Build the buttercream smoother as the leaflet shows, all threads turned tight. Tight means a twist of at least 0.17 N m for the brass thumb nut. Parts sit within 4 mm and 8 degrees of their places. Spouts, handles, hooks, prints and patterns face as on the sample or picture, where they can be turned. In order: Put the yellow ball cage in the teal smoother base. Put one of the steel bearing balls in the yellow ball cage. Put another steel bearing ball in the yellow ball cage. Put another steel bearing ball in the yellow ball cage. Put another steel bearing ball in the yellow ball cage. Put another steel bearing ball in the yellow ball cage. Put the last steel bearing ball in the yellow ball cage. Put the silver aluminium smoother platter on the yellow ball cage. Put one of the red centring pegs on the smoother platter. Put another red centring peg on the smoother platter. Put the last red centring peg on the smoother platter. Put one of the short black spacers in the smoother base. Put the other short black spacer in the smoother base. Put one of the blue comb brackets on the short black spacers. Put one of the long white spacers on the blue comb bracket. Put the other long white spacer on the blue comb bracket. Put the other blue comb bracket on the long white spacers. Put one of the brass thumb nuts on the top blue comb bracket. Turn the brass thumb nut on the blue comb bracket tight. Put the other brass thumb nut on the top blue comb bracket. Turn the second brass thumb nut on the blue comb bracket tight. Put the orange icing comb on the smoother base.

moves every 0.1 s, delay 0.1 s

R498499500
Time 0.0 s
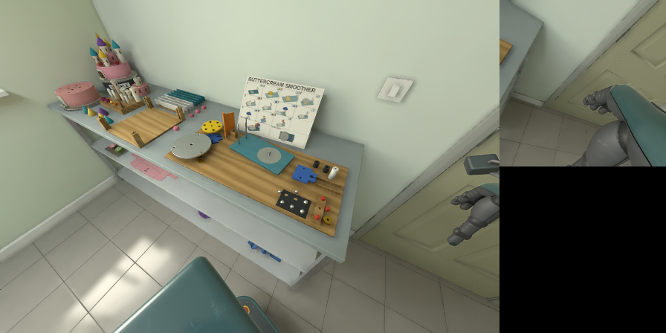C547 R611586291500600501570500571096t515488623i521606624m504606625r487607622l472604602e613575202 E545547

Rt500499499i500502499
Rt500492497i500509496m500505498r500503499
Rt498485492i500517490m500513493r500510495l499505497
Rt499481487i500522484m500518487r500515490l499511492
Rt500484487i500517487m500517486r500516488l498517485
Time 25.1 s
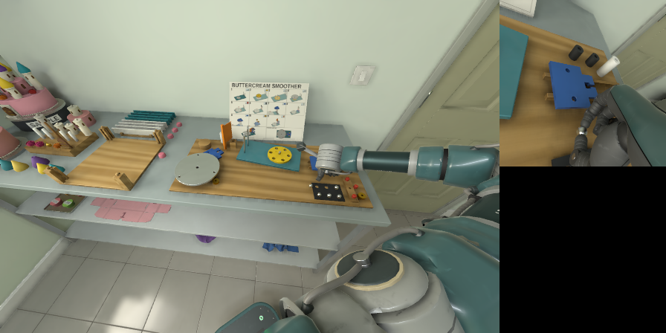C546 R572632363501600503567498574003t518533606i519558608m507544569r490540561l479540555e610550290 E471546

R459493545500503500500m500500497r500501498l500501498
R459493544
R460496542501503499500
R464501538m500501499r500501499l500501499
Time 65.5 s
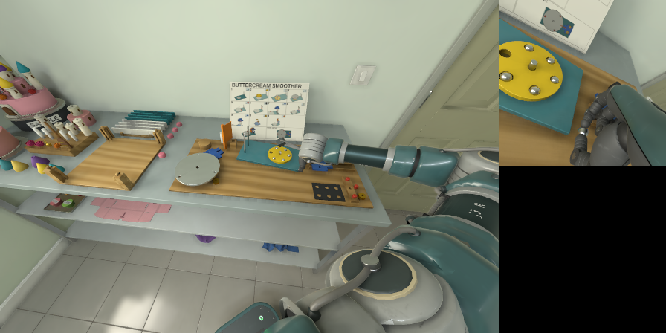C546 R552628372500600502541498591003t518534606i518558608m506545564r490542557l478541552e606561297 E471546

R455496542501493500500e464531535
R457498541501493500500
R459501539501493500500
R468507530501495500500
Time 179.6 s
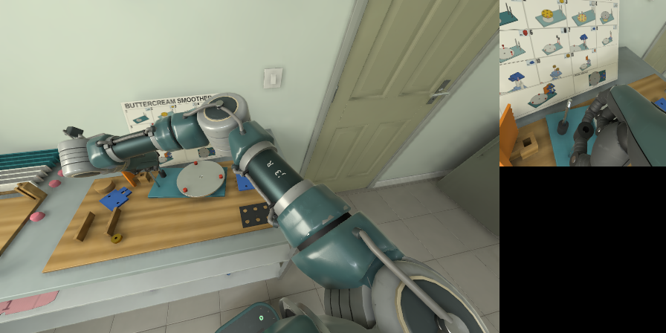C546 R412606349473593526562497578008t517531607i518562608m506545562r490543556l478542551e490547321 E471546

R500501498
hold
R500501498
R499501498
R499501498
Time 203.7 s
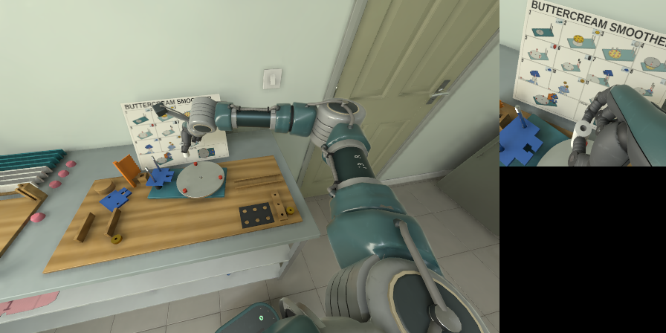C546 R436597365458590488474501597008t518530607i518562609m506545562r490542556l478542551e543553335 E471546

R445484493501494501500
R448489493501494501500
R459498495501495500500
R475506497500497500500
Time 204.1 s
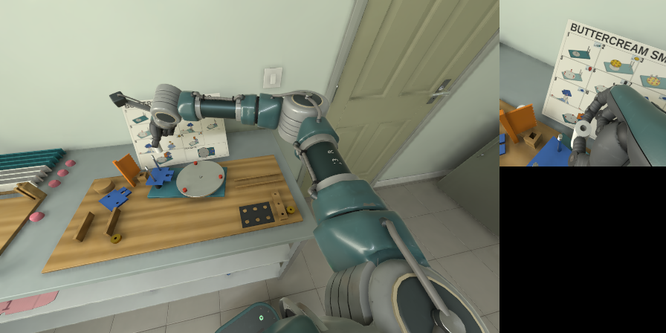C546 R417591363459590485466500594008t518530607i518562609m506545562r490542556l478542551e528551335 E471546

R490509498
hold
hold
hold
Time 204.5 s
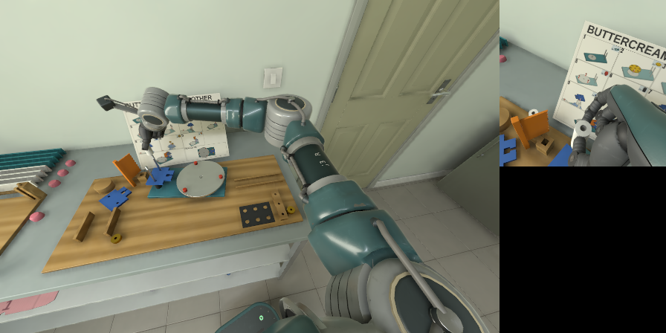C546 R410593363460590484464501593008t518530607i518562609m506545562r490542556l478542551e522552334 E471546

hold
hold
R500502498501500501500e501498500
R500504498502500501500e502499500
R501504498502500501500e502502501
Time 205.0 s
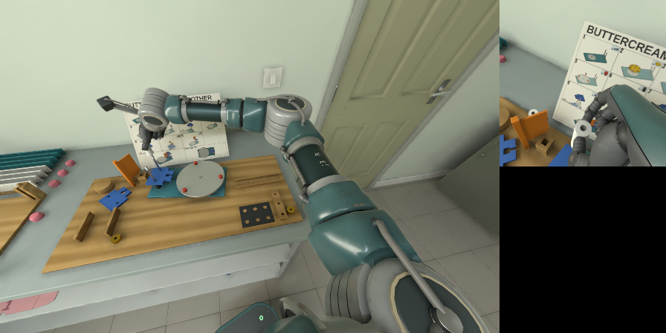C546 R410594363459590484464500593008t518530607i518562609m506545562r490542556l478542551e522552334 E471546

R500505498
R500505499
R500507498
R500504498
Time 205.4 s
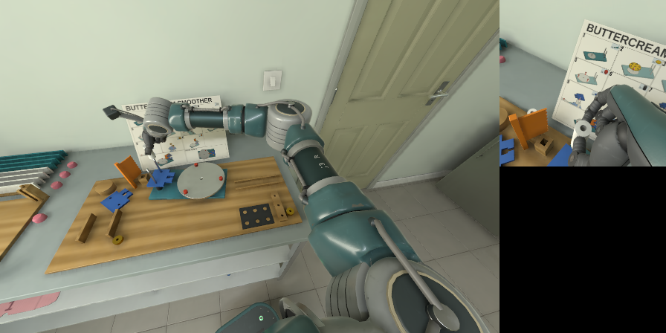C546 R410599363458590485464498593008t518530607i518562609m506545562r490542556l478542551e523555334 E471546

R500505498
R499505499
R499505499
R499505498
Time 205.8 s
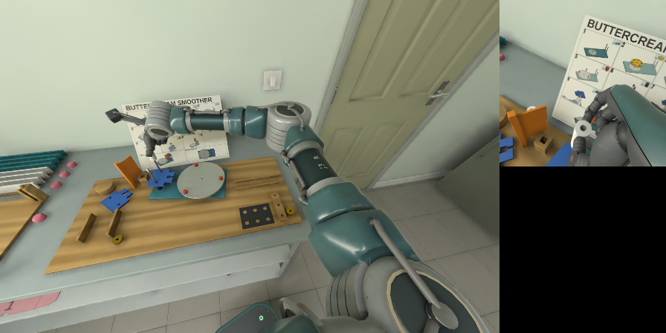C546 R410600363458590486464498593008t518530607i518562609m506545562r490542556l478542551e523556334 E471546

R500506498
R500506498
R500505498
R500504498
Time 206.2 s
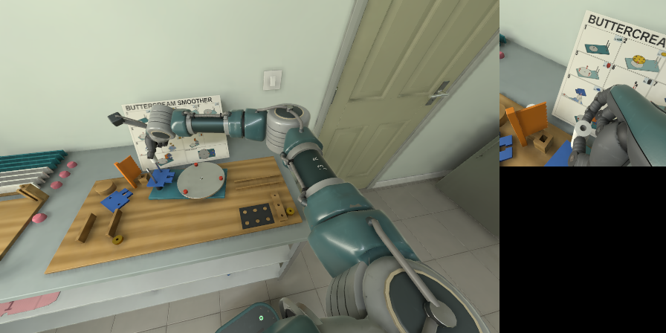C546 R410603363458590486464498593008t518530607i518562609m506545562r490542556l478542551e523558334 E471546

R500504499
hold
hold
hold
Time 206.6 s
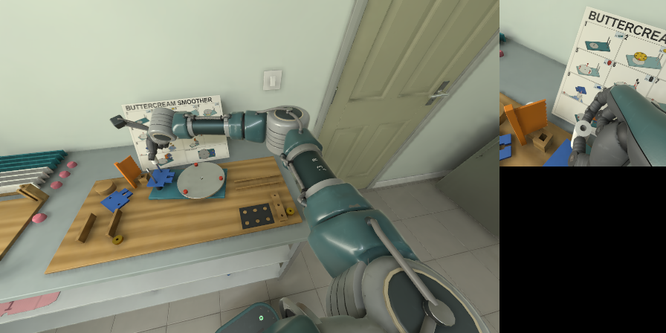C546 R411605363458590485464498593008t518530607i518562609m506545562r490542556l478542551e523559334 E471546

R499507498
R499515498
R500524498
R500526499
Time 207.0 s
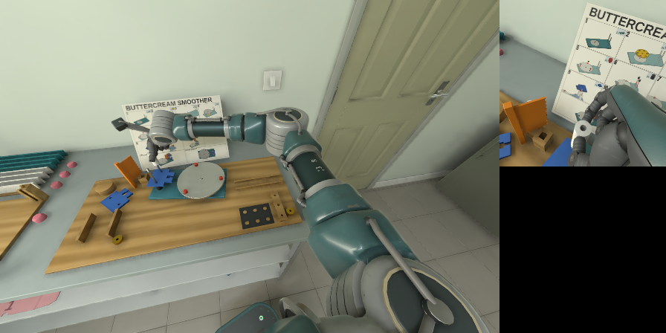C546 R410607363458590486464498593008t518530607i518562609m506545562r490542556l478542551e523560334 E471546

R499525499
R499520498
R499511498
hold
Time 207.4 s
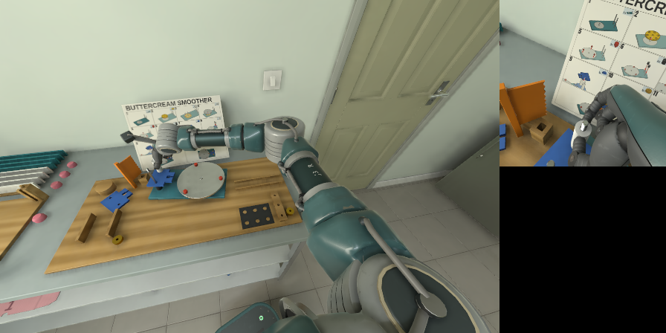C546 R410617363458590485464498593008t518530607i518562609m506545562r490542556l478542551e522566334 E471546

R500500499
hold
hold
Rt500504498i501495497
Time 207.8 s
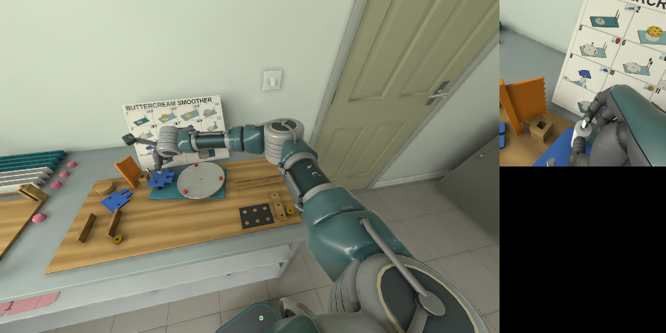C546 R410618363458590486464498593008t519530607i518562609m506545562r490542556l478542551e522567334 E471546

Rt499500500i500499500
Rt500499500i500501500
Rt500498500i500502500
Rt500497500i500502500
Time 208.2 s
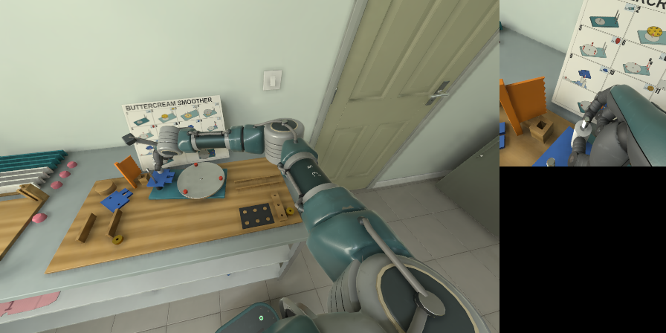C546 R410618363458590486464498593009t518529607i518563609m506545562r490542556l478542551e522567334 E471546

Rt500497501i500503500
Rt499495500i499506500m500499504r500500503l500499503
Rt499497499i499505499m500499506r500499504
Rt499499499m500500507r500498507l501498506
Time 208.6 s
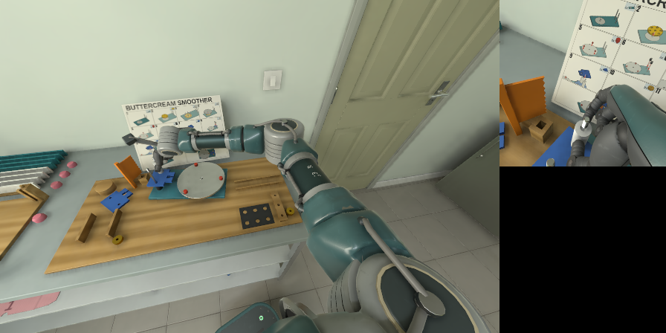C546 R410618363458590486464498593016t518525607i518568609m506544565r490542558l478541552e522567333 E471546

Rm500500506
R500496499m500500505r500499504l500500503
R501489499i500499500m500500504l500500502e500492501
R509480502m500500502r500500502e510487502
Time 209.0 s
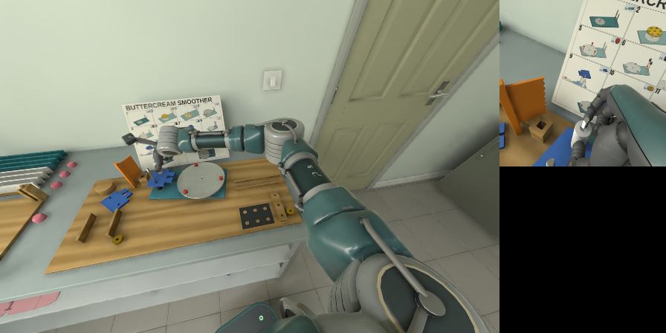C546 R411617363458590485464498593017t517525606i517569608m506544573r490540564l478540558e522566333 E471546

R522473506e521484504
R536471512l500500501e535485504
R547473515
R550475517
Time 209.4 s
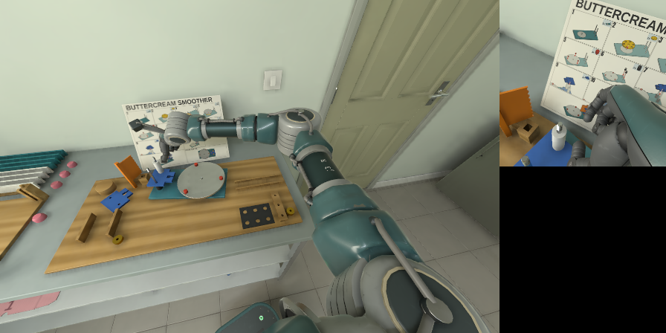C546 R421607367458590486464498593017t517525606i517568608m506544574r490540566l478539559e530560335 E471546

R549478516
R540482513e535492497
R528487509e524493497
R515493504
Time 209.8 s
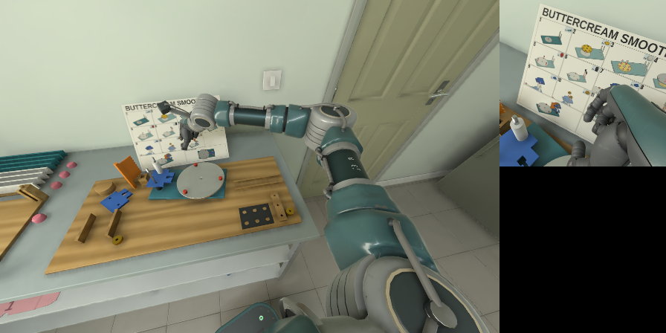C546 R439599373458590486464498593017t517525606i517568608m506544574r490540566l478539559e547557334 E471546

hold
hold
hold
B501503504
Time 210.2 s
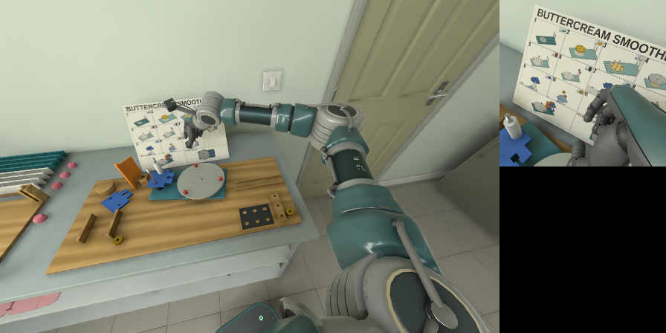C546 R441599374458590485464498593017t517525606i517568608m506544574r490540566l478539559e551557334 E471546

B506510515
B512521531
B518533548
B522543561
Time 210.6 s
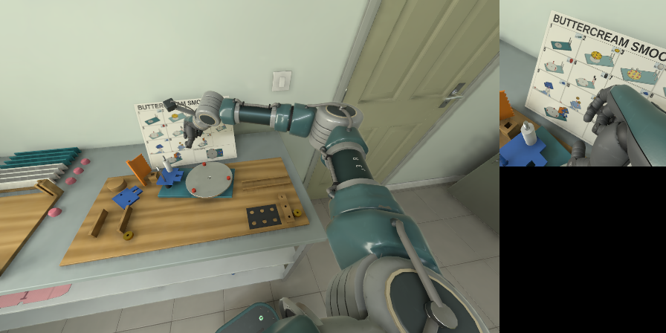C546 R440599374458589485464498593017t517525606i517568608m506544574r490540566l478539559e552557333 E471546

B525550570
B526553575
B525553576
B524550573
